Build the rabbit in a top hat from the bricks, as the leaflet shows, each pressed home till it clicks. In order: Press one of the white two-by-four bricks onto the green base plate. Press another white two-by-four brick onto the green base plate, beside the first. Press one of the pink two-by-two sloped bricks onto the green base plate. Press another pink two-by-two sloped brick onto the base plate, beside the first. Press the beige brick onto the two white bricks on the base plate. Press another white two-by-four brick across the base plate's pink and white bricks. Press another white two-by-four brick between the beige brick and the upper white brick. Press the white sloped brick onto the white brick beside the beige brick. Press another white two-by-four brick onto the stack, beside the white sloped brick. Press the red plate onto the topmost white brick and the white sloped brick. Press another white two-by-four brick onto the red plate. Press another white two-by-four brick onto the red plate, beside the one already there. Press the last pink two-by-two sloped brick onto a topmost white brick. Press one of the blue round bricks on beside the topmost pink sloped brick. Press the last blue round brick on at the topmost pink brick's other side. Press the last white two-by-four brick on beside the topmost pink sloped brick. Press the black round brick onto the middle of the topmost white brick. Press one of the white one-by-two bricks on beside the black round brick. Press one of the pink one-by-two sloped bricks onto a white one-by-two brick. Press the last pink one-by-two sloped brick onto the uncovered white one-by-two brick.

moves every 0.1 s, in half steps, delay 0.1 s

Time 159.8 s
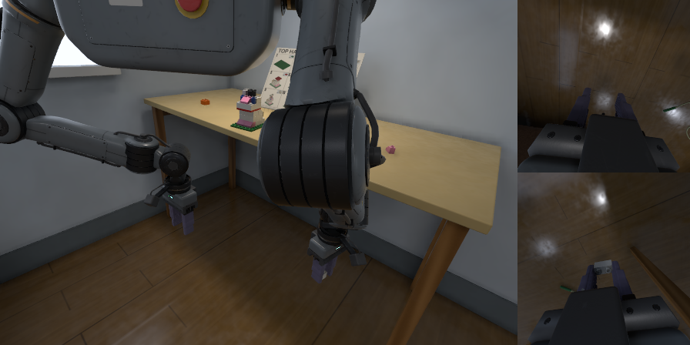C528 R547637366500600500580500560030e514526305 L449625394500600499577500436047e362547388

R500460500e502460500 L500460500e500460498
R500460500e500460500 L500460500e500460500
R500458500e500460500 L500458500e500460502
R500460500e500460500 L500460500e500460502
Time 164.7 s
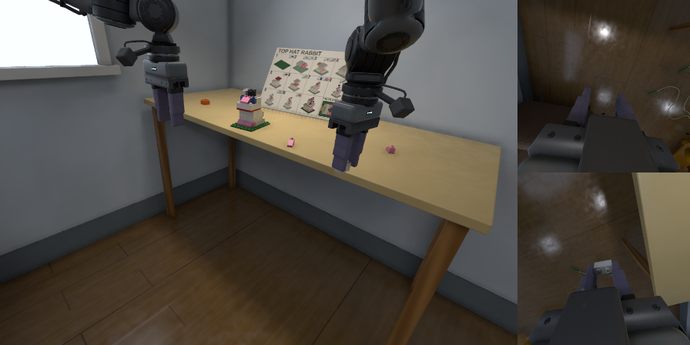C528 R546557370500600500579500561030e515447306 L449547394500600499577500436047e363467387

R456484603500492500500
R452480615500490500500
R452474617500490500500
R450472614500490500500
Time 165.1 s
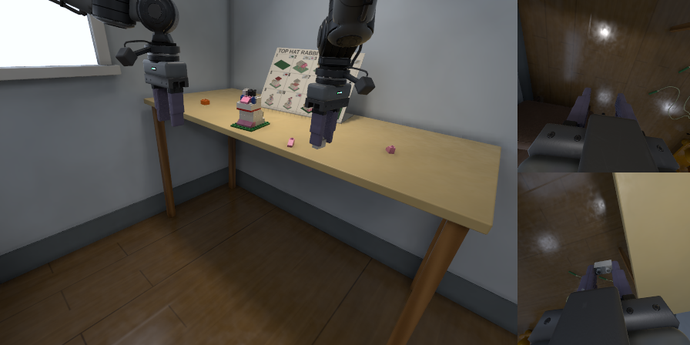C528 R536553393500600500574500567030e520455312 L449547394500600499577500436047e362467387

R450472616500490502500
R450472616500490502500
R450472616500490500500
R452472615500490500500
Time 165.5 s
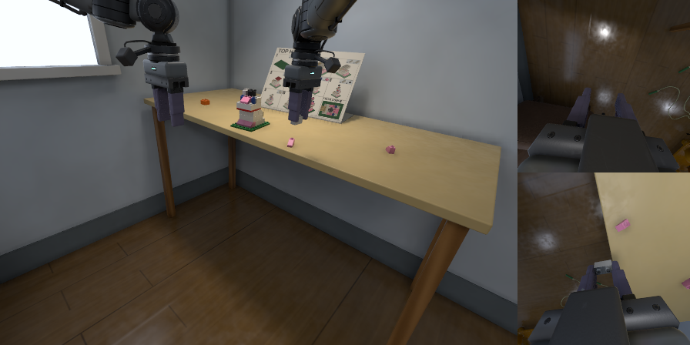C528 R525547419500600500569500572030e531468328 L449547394500600499577500436047e362467387

R452472615500490500500
R448472616500490502500
R448472616500492500500
R448472616502492500500
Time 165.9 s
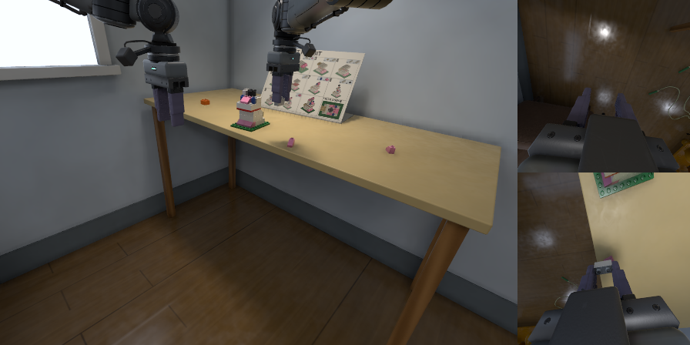C528 R515540445500600499563501577030e532478353 L449547394500600499577500436047e362467387

R452474615502490500500
R453480611500490502500
R456486603500490500500
R466496579500492500500
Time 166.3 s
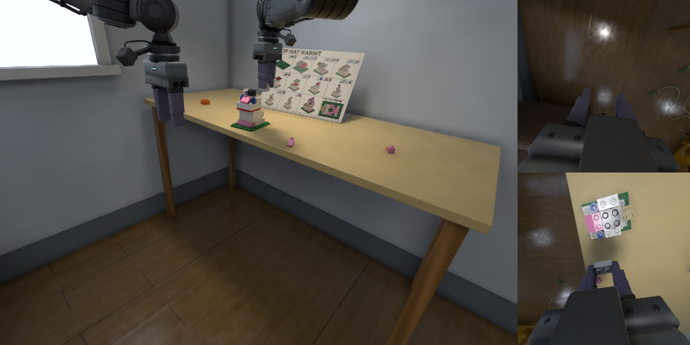C528 R504535470500600499558501582030e527480379 L449547394500600499577500436047e362467387

R480504549502494500500
R492508521
R497508505
hold
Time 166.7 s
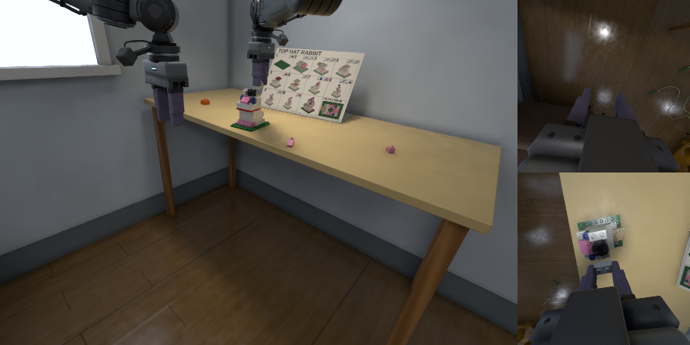C528 R500536480500600500554500584030e524477392 L449547394500600499577500436047e362467387

R500500500
hold
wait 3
R502498502
hold
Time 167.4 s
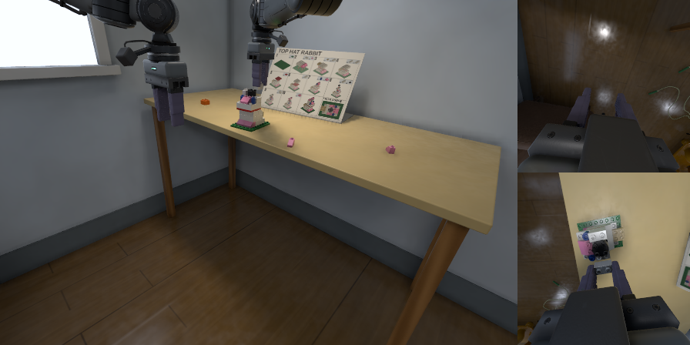C528 R500536480500600500554500584030e524477392 L449547394500600499577500436047e362467387

hold
hold
R498510498
R496520497
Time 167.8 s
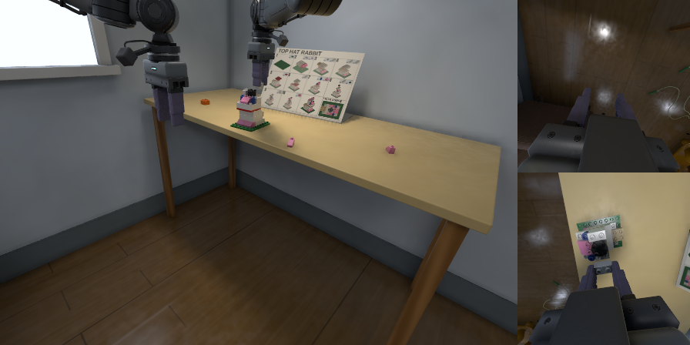C528 R500537480500600500554500584030e524477392 L449547394500600499577500436047e362467387

R498522500
R498518502
R497514504
R496510501
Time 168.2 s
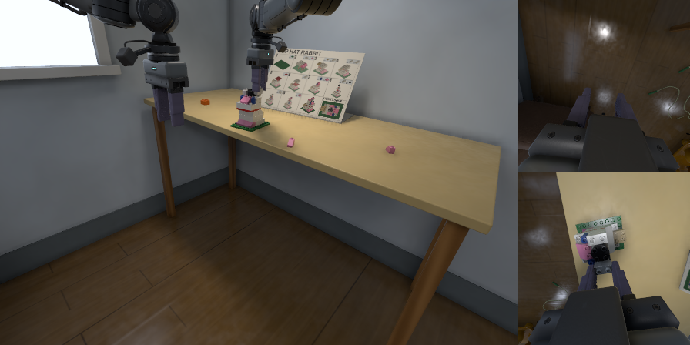C528 R500541480500600500554500584030e524477393 L449547394500600499577500436047e362467387

hold
R498502500
hold
hold
hold
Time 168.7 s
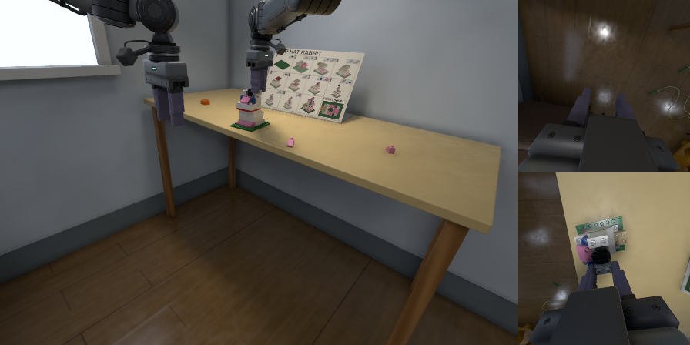C528 R499542480500600500554500584030e524477393 L449547394500600499577500436047e362467387

R500502500
R500506500
R500510500
R500512500
R500514500
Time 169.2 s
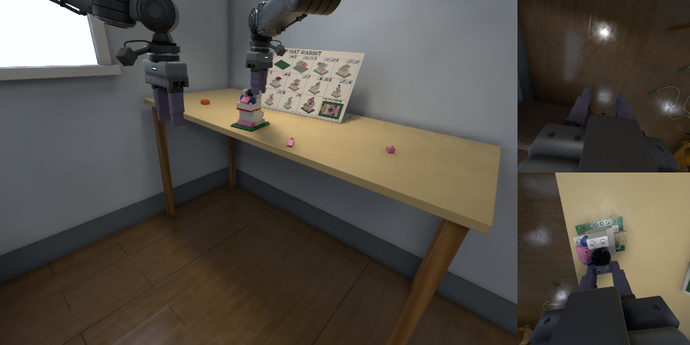C528 R499543480500600500554500584030e524477394 L449547394500600499577500436047e362467387

R500516500
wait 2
R500508498
R500502498500500500510
hold
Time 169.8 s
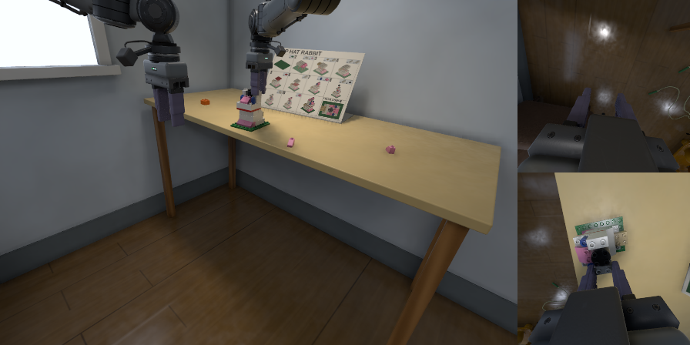C528 R499544480500600500554500584030e523477394 L449547394500600499577500436047e363467387

hold
hold
hold
hold
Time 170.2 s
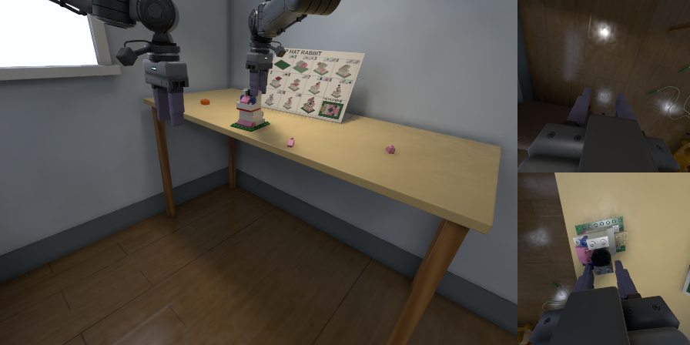C528 R499544480500600500554500584040e523477394 L449547394500600499577500436047e362467387

R502496500
R502482498
R506468491500496500490
R521472468500476500500
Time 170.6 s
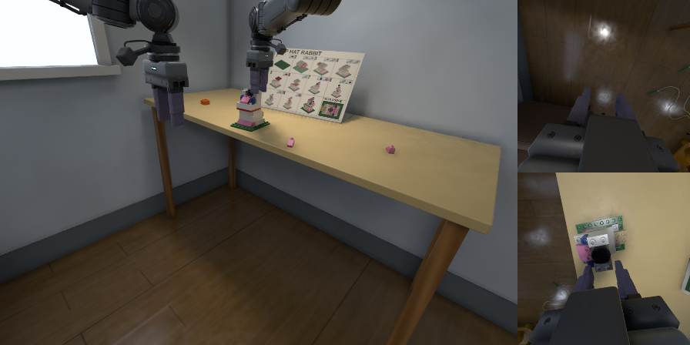C528 R500541480500600500554500584040e524477393 L449547394500600499577500436047e362467387

R537486440498454500500
R549512422498432500500
R553534419500418500500
R553552421500412500500
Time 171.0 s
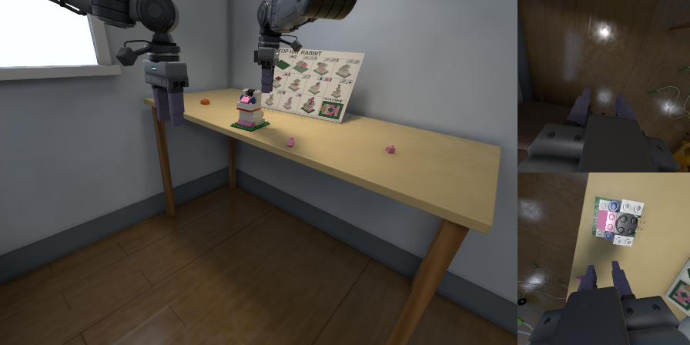C528 R508541466500600500516500599030e527479381 L449547394500600499577500436047e362467387

R550560425500410500500
R548562426500412500500
R548560426498412500500e556492454
R545556432498412502500
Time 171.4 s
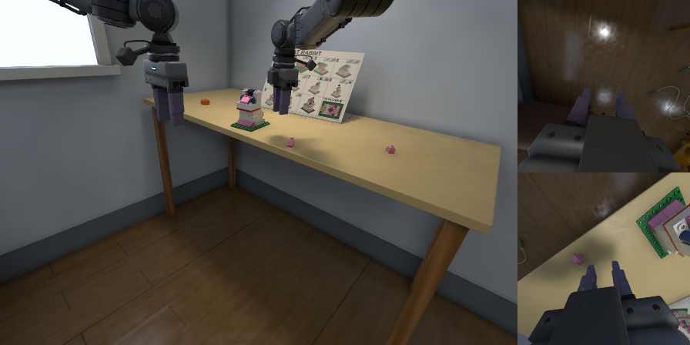C528 R519554449501600500449500586030e536479367 L449547394500600499577500436047e362467387

R537550438500414502500
R530536455500426500500
R520524471500444500500
R508512489500470502500
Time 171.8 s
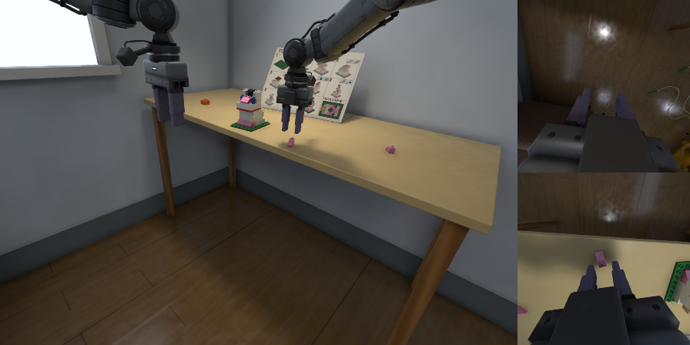C528 R527563437501600500409501541030e553476362 L449547394500600499577500436047e362467387

R501504496
R498500500500500500500
hold
R500502500
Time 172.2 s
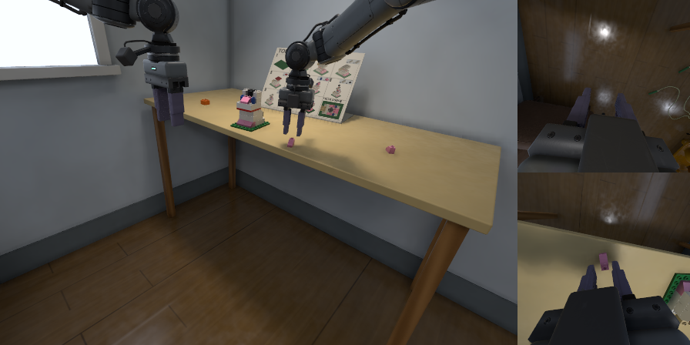C528 R527564436500600500406500533030e556475363 L449547394500600499577500436047e362467387

R498518500
R496532497
R498530498
R502520498500500500470
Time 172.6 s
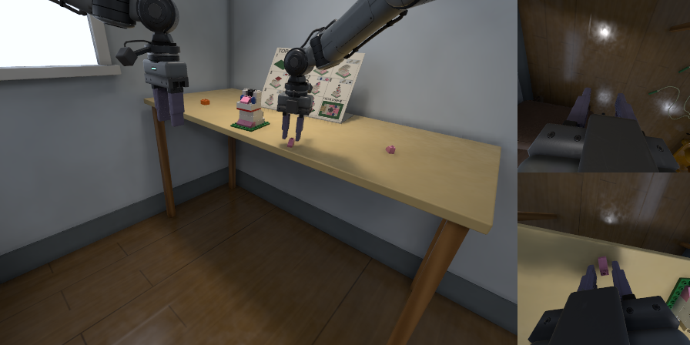C528 R527569435500600500406500534030e557475364 L449547394500600499577500436047e362467387

R502510500
hold
hold
hold
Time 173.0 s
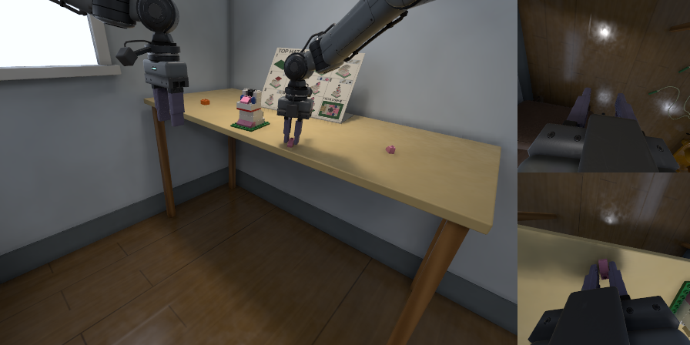C528 R527571435500600500406500534015e558475365 L449547394500600499577500436047e362467387

hold
hold
Re511496508
Re524492521
Re531488529
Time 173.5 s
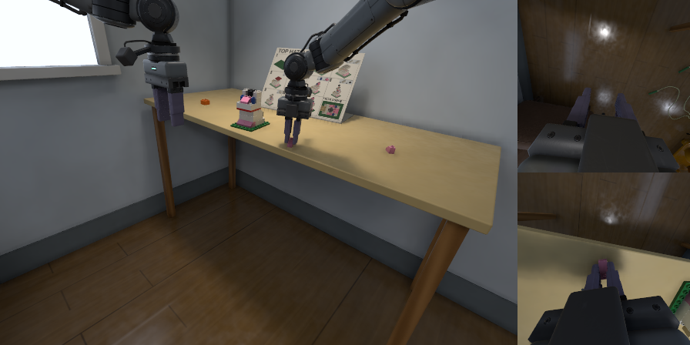C528 R527571435500600500406500533014e559474366 L449547394500600499577500436047e362467387

R500498500e531488529
R500490500e521492517
R500478500e508496500
R497466504
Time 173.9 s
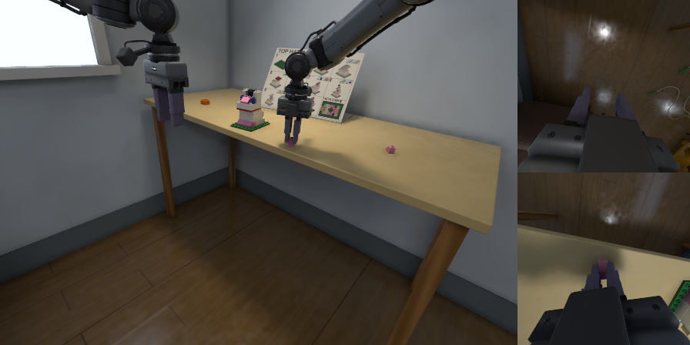C528 R527570435500600500406500534014e565472371 L449547394500600499577500436047e362467387

R492460509500502500500
R484454519500520500500
R478450530500544500500
R470452539500568500500
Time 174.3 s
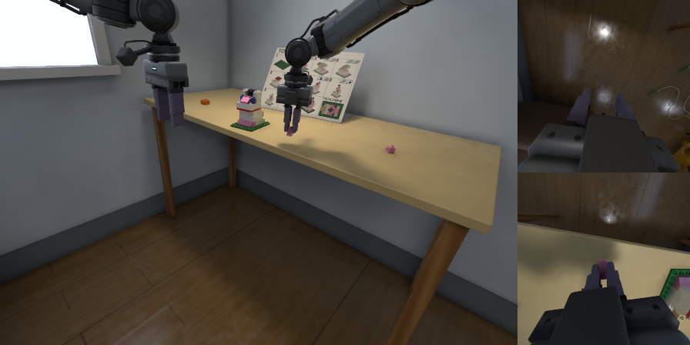C528 R525561438500600500408500540014e562473370 L449547394500600499577500436047e363467387

R464454546500586500500e389532494
R462456547498592500500e384524497
R462456547498594498500e405512507
R463456550500594498500
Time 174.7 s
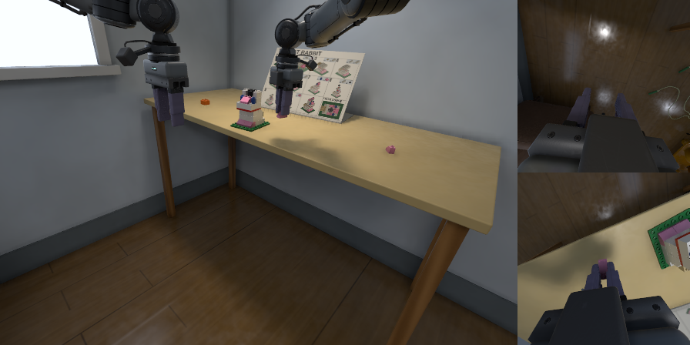C528 R518550447499600500448500585014e540479369 L449547394500600499577500436047e363467387

R465456550500594498500
R463458550500594500500
R461460553500594500500
R460468555500594498500
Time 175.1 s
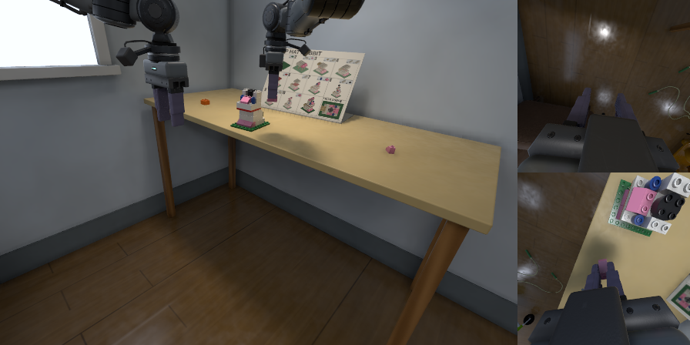C528 R510541458500600499518501598014e527480374 L449547394500600499577500436047e363467387

R458476557500594498500
R455484558502594500500
R455492560502594500500
R457498559500594500500
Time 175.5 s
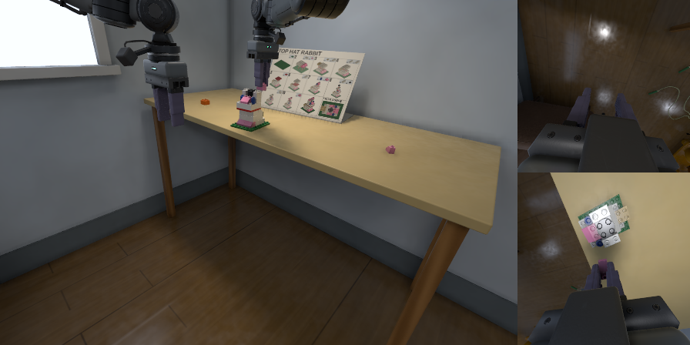C528 R500535471500600499580500560014e524479385 L449547394500600499577500436047e363467387

R458500557500594500500
R462502547502594498500
R470504537502592498500
R480508527500580500500
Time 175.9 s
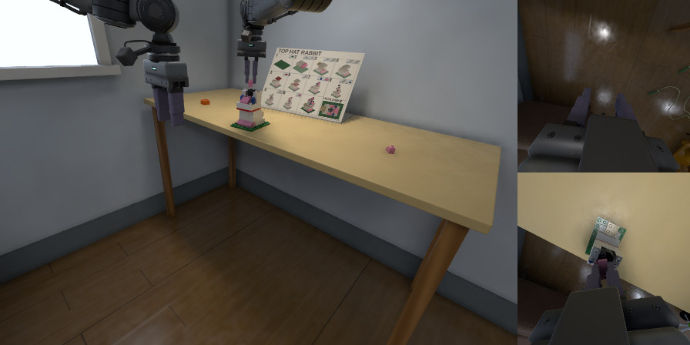C528 R491535484500600500600500492014e520475398 L449547394500600499577500436047e363467387

R489508516500564500500
R494506507502538500500
R498502502502514500500
R500502500500502500500
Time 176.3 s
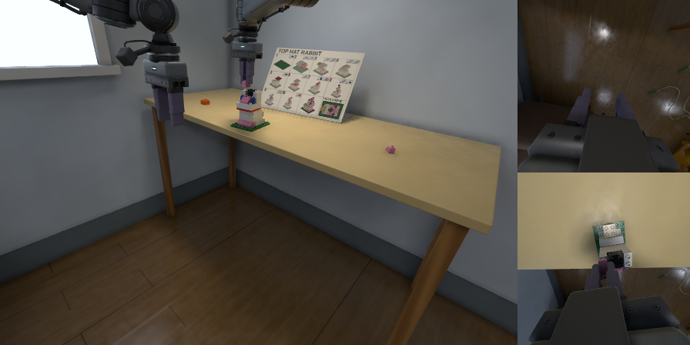C528 R488537488500600500584500446014e516473403 L449547394500600499577500436047e363467387

hold
hold
R502502498
R504504499
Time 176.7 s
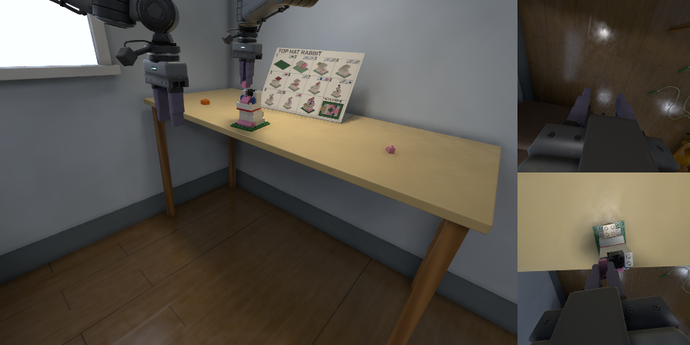C528 R488537488500600500584500445014e516473403 L449547394500600499577500436047e363467387

hold
R500502500
hold
hold
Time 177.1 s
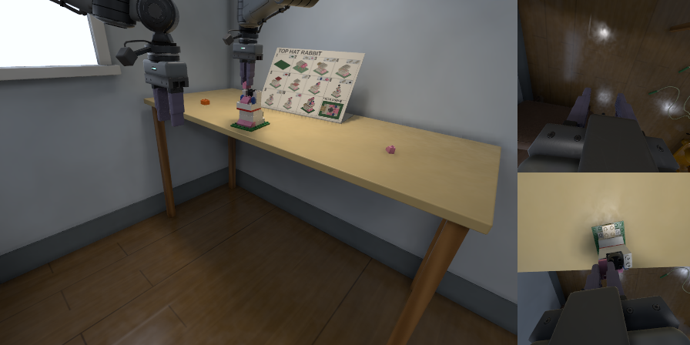C528 R489537488500600500584500445014e516473402 L449547394500600499577500436047e363467387

R500502500
R500504500
R498508500
R498512500
R500516498
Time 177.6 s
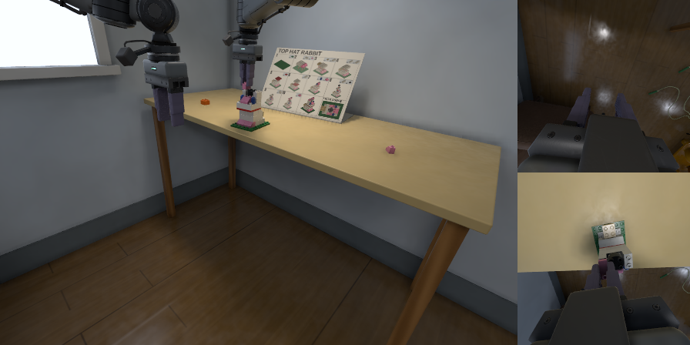C528 R489538488500600500584500445014e516473403 L449547394500600499577500436047e363467387

R500516498
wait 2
R500508498
R500502498500500500510
hold
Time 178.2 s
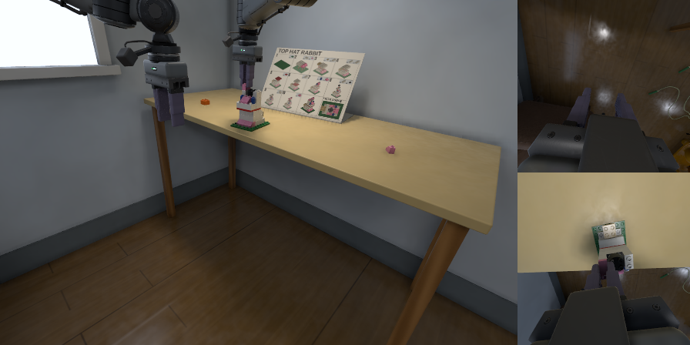C528 R488539488500600500584500445014e516473403 L449547394500600499577500436047e363467387

hold
hold
R502494500
R504474499
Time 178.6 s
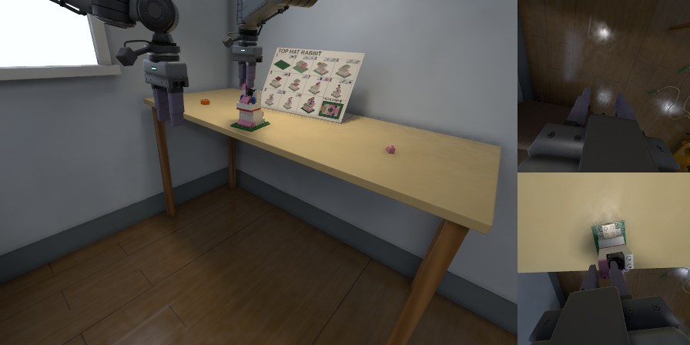C528 R488539488500600500584500445024e516473403 L449547394500600499577500436047e362467387

R511458496500498500506
R540464482500496500500
R575482464500494500500
R602506451498490500500
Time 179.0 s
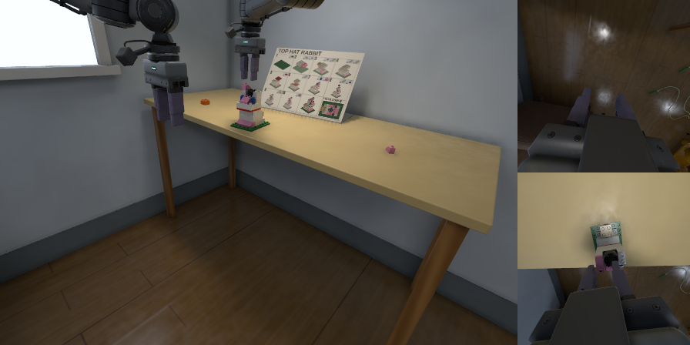C528 R492532486500600500585500447030e520474400 L449547394500600499577500436047e362467387

R612524450498488500500
R615532448500488500500
R617534446500486500500
R617536448500486500500
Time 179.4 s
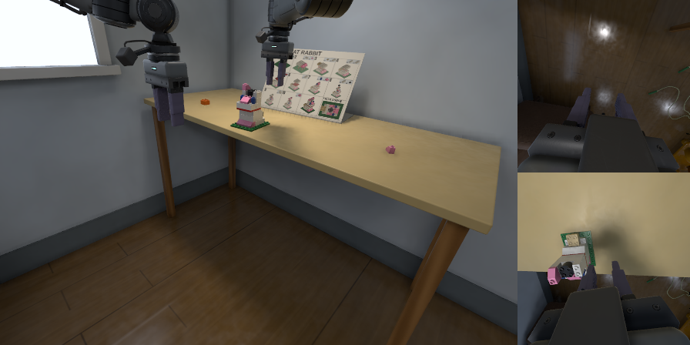C528 R516536475500600500589500454030e528479385 L449547394500600499577500436047e363467387

R614534450500488500500
R613534448500488498500
R615534446500486498500
R617534448500486500500
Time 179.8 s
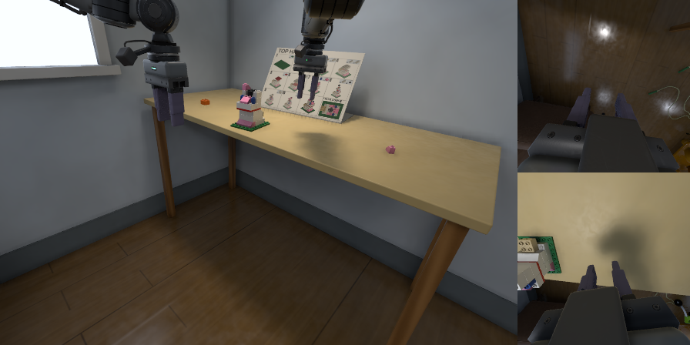C528 R542544462500600500593500463030e529480373 L449547394500600499577500436047e363467387

R614534450500488500500
R615534448500488498500
R615532446500488498500e527500499
R617532448498488498500e537500508
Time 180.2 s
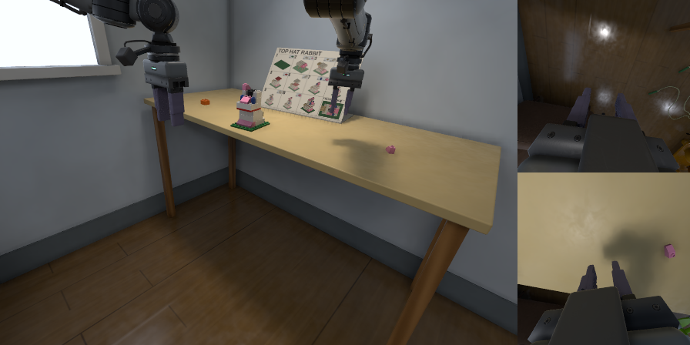C528 R568551450500600500596501473030e529480370 L449547394500600499577500436047e363467387

R617532448498488500500e540498512
R608532451500486500500
R601532455500486498500
R574530466500490498500
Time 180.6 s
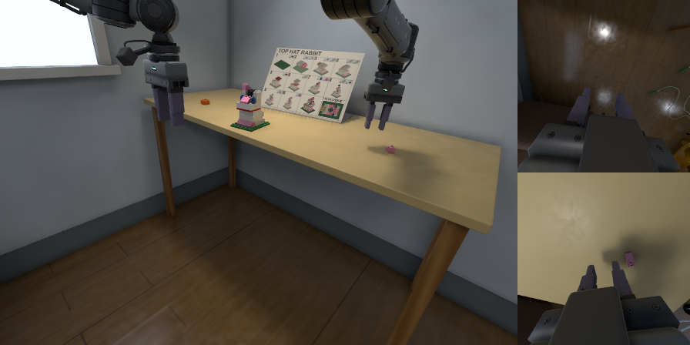C528 R593559438500600500599500483030e538479373 L449547394500600499577500436047e362467387

R545526481500492500500
R518516491
hold
hold
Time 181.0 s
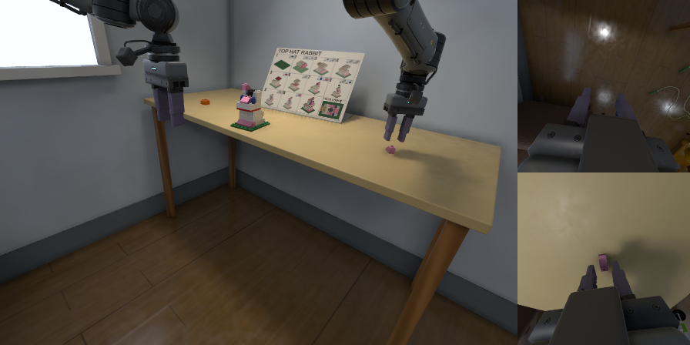C528 R605564433500600499599500490030e546478374 L449547394500600499577500436047e362467387

R498518500
R498534500
R498532500
R498520500500500500470
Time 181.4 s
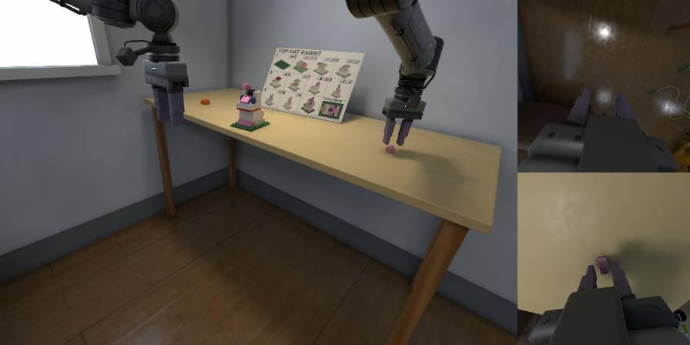C528 R604568433500600499599500489030e547478374 L449547394500600499577500436047e363467387

R498510500
hold
hold
hold
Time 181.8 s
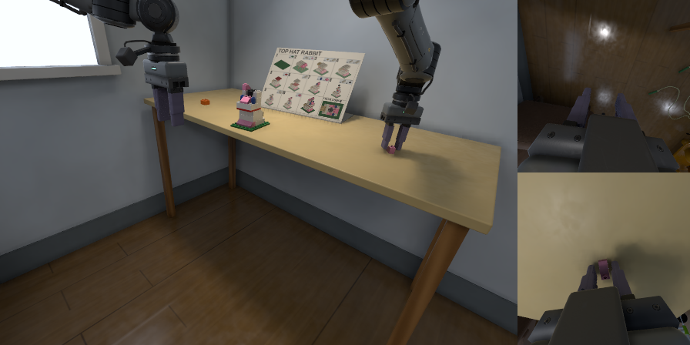C528 R604571433500600499599500489022e548477375 L449547394500600499577500436047e363467387

hold
R500496500
R498476502
R489454506
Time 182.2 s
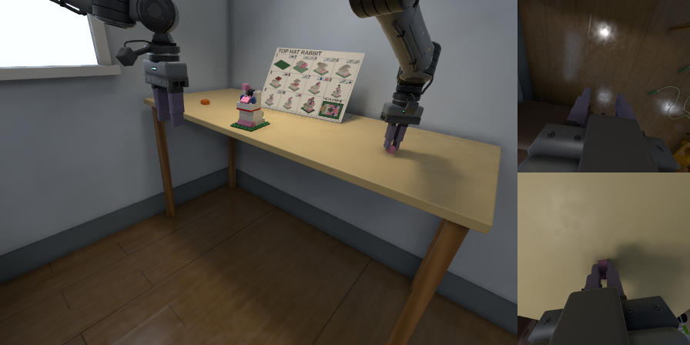C528 R604571433500600499599500489014e548477375 L449547394500600499577500436047e363467387

R458444518500504500500
R424444533500508500500
R397454544500512500500
R383462552500514500500
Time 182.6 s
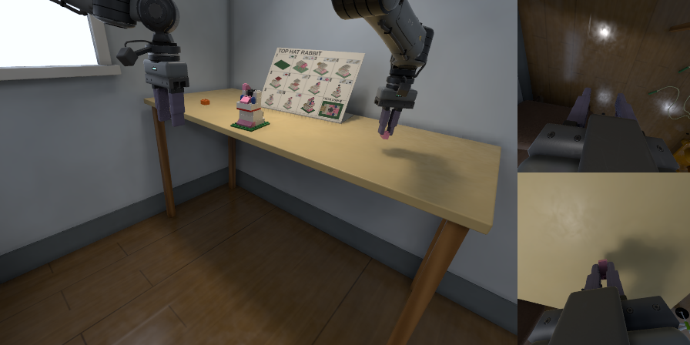C528 R595559437500600500599500486014e539479372 L449547394500600499577500436047e363467387

R377464554500514502500
R379464555500514502500
R379464555500514500500
R379464555500514500500
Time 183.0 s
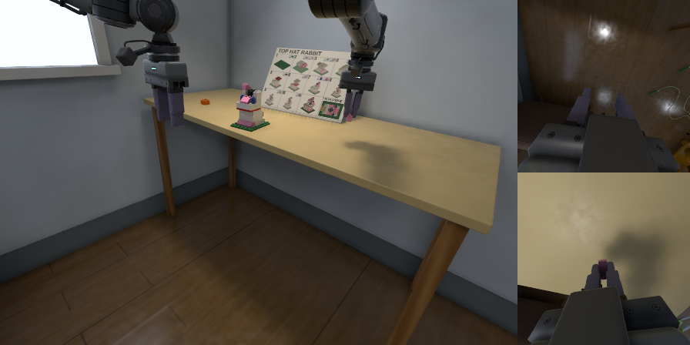C528 R569550449500600500597500476014e530480369 L449547394500600499577500436047e363467387

R379464553500516502500
R381464555502516502500
R381464555502514500500
R379464553500514500500
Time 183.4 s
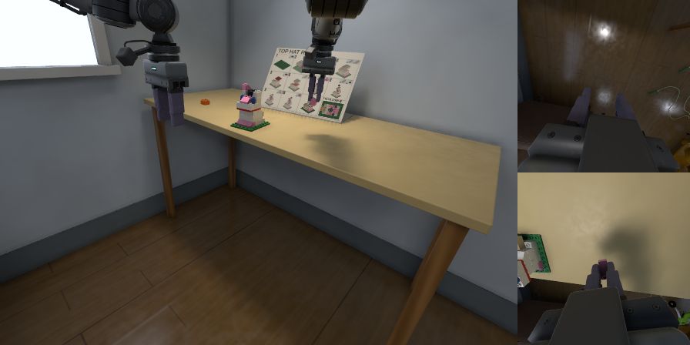C528 R542542462500600500593500464014e529480372 L449547394500600499577500436047e363467387

R379464553500514502500
R381464553500514502500
R388466550500514500500
R399472545500514500500
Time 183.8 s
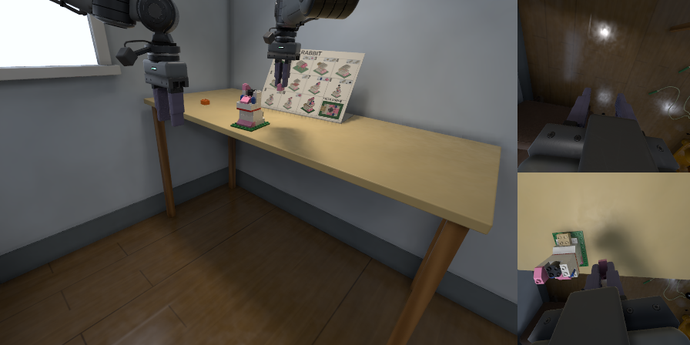C528 R515534474500600500589500454014e528479384 L449547394500600499577500436047e363467387

R430492531500512500500
R462510517500510502500
R487512505
hold
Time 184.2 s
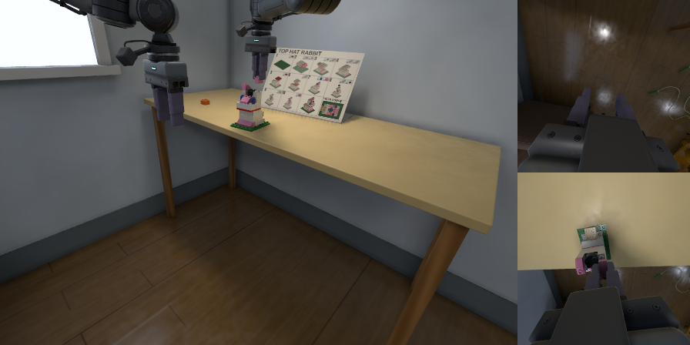C528 R499532481500600499584499446014e523476394 L449547394500600499577500436047e363467387

hold
R502516500
R502532500
R500526500
